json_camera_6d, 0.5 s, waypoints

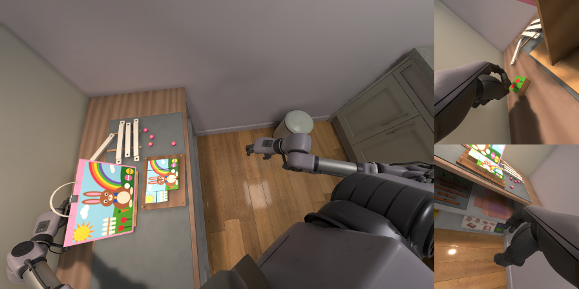R 191 52 766, 0 36 93, -94 -31 12, 60, tips 15 9 124, 24 84 125, 5 84 125, -11 40 66, -27 38 59. L -656 303 711, -24 10 97, 14 99 -7, 0, tips 33 -78 94, 27 -111 121, 5 -40 64, -11 -37 58, -27 -36 55. Base. Head -39 69. Camera 828, 0 -36 -93
{"right": {"position": [0.191, 0.052, 0.766], "rotation": [-0.327, 0.880, -0.344, -0.945, -0.305, 0.119], "gripper": 0.060, "thumb": [0.015, 0.009, 0.124], "index": [0.024, 0.084, 0.125], "middle": [0.005, 0.084, 0.125], "ring": [-0.011, 0.040, 0.066], "little": [-0.027, 0.038, 0.059]}, "left": {"position": [-0.656, 0.303, 0.711], "rotation": [0.961, -0.117, 0.250, 0.139, 0.988, -0.072], "gripper": 0.000, "thumb": [0.033, -0.078, 0.094], "index": [0.027, -0.111, 0.121], "middle": [0.005, -0.040, 0.064], "ring": [-0.011, -0.037, 0.058], "little": [-0.027, -0.036, 0.055]}, "base": [0.000, 0.000, 0.000], "head": [-0.687, 1.199]}

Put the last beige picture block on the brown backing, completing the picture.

{"right": {"position": [0.192, 0.052, 0.766], "rotation": [-0.329, 0.879, -0.345, -0.944, -0.307, 0.120], "gripper": 0.060, "thumb": [0.015, 0.009, 0.124], "index": [0.024, 0.084, 0.126], "middle": [0.005, 0.085, 0.125], "ring": [-0.011, 0.040, 0.066], "little": [-0.027, 0.038, 0.059]}, "left": {"position": [-0.654, 0.318, 0.751], "rotation": [0.961, -0.117, 0.251, 0.139, 0.988, -0.071], "gripper": 0.000, "thumb": [0.032, -0.079, 0.094], "index": [0.027, -0.110, 0.121], "middle": [0.005, -0.040, 0.064], "ring": [-0.011, -0.037, 0.059], "little": [-0.027, -0.036, 0.055]}, "base": [0.000, 0.000, 0.000], "head": [-0.687, 1.199]}
